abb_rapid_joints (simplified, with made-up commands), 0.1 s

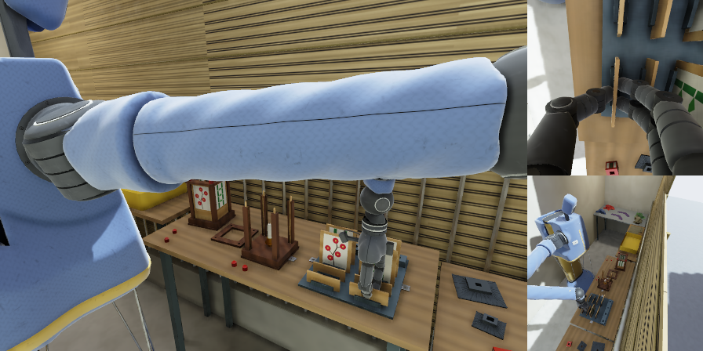R joints 110 68 -128 117 -69 -2 123, 601 -479 44, 0 0 -100, 97 22 0, 0, tips 0 -12 176, 15 10 179, -15 10 178. Torso joints 662. Base. Camera -55 -762 595, 67 68 -31, 70 -71 -4
MoveAbsJ [109.6,67.8,-128.2,116.6,-68.8,-2.2,123.1], v10, fine, tool0;
g_MoveTo 0.0;
Set_thumb [0.0,-11.7,176.5];
Set_index [15.2,10.4,178.6];
Set_middle [-15.2,10.5,177.7];
Set_torso [662.3];
Set_base [0.0,0.0,0.0];

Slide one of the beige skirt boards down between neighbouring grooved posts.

MoveAbsJ [111.6,67.9,-126.6,117.9,-71.7,-0.5,122.5], v200, fine, tool0;
Set_thumb [0.0,2.9,169.8];
Set_index [15.2,-3.0,173.1];
Set_middle [-15.2,0.2,173.2];
